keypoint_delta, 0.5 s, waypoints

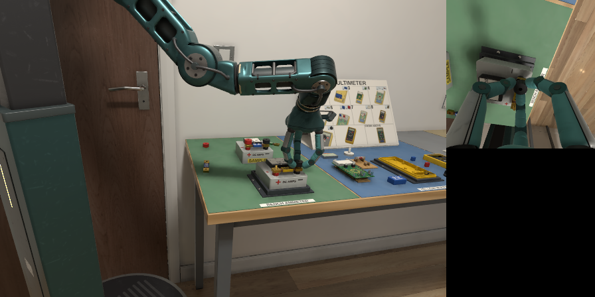R 214 268 651, 0 100 0, -8 0 -100, 19, tips 0 -18 152, 16 9 152, -15 9 152. Base. Camera 352, 1 34 94, 100 -3 0

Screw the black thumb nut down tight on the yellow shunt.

R500500501519500470481500530t500505498i494497497m506496497 B500500500
